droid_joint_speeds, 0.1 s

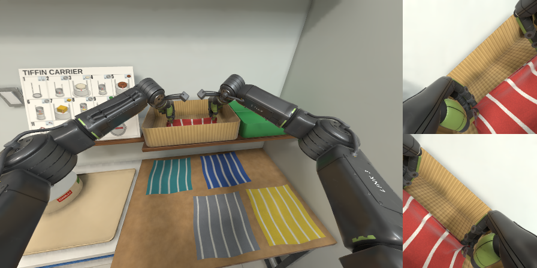R joints 94 30 -77 72 -119 67 -142, 686 -154 1152, 18 2 -98, 98 11 18, 0, tips 15 32 123, 23 44 123, 6 42 123, -10 43 56, -22 42 51. L joints 94 15 -77 65 56 -69 43, 686 45 1148, 17 -2 -98, -97 15 -17, 0, tips 20 -38 123, 23 -53 124, 6 -44 124, -10 -43 56, -22 -42 51. Torso joints 466. Base. Head -9 34. Camera 113 -14 1453, 81 -12 -57, -15 -99 0

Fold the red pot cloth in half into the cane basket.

[-0.03, -0.11, -0.01, -0.25, 0.01, -0.10, -0.12, 1.00, 0.000, 0.000, 0.000, 0.000, 0.000, 0.000, 0.000, 0.000, 0.000, 0.000, 0.000, 0.000, 0.000, 0.000, 0.000, -0.04, -0.15, 0.03, -0.41, 0.12, 0.10, -0.29, 1.00, 0.000, 0.000, 0.000, 0.000, 0.000, 0.000, 0.000, 0.000, 0.000, 0.000, 0.000, 0.000, 0.000, 0.000, 0.000, 0.000, 0.000, 0.000, 0.00, 0.00, 0.00]
